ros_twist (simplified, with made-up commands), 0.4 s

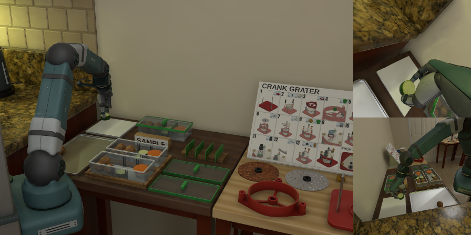R 417 501 93, -8 -15 -99, 56 81 -17, 21, tips 15 22 124, 16 72 126, 6 44 68. Base. Camera -136 -1217 797, 43 82 -38, 89 -46 -1

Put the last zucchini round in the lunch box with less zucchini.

twist: {linear: {x: -0.035, y: -0.213, z: 0.039}, angular: {x: -0.46, y: -0.11, z: 0.69}}
gripper: {position: 0.006}
thumb: {thumb_x: -0.001, thumb_y: 0.002, thumb_z: 0.000}
index: {index_x: 0.000, index_y: 0.000, index_z: 0.000}
middle: {middle_x: 0.000, middle_y: 0.003, middle_z: -0.006}
cmd_vel: {linear: {x: 0.000, y: 0.000}, angular: {z: 0.000}}
